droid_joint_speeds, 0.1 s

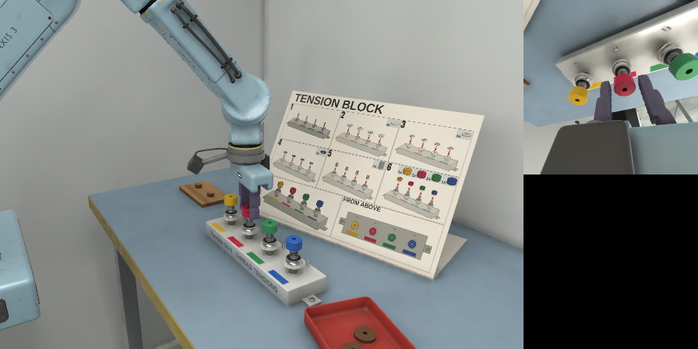R joints 18 37 2 103 -14 47 -19, 550 -149 93, -1 0 -100, -14 -99 0, 36. Torso joints 518. Camera 161 -805 427, 51 79 -34, 84 -54 0

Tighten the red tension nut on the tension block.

[0.50, -0.02, 0.62, 0.12, -0.48, -0.06, -1.79, 0.50, 0.000]
